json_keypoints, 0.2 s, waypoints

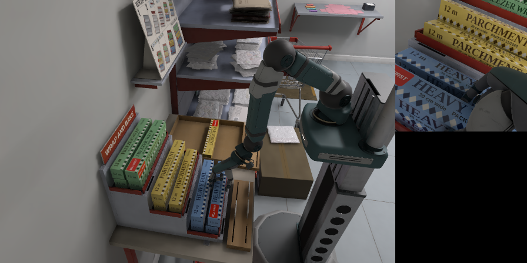R 460 248 963, 0 37 -93, 100 3 1, 25, tips 15 21 124, 15 77 125, 6 45 63. Base. Camera 407 986 1845, 15 -77 -62, -98 -19 -1
{"arm": {"points": [460.5, 203.0, 1073.9, 437.4, 247.0, 962.4, 482.4, 248.5, 962.8], "thumb": [15.2, 21.1, 124.1], "index": [14.8, 77.3, 125.1], "middle": [6.3, 44.8, 63.1]}, "base": [0.0, 0.0, 0.000]}

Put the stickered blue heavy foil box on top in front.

{"arm": {"points": [460.2, 203.1, 1071.9, 444.7, 247.7, 960.6, 474.3, 248.7, 960.8], "thumb": [16.5, 34.0, 121.3], "index": [16.2, 64.4, 123.1], "middle": [6.4, 44.8, 63.1]}}
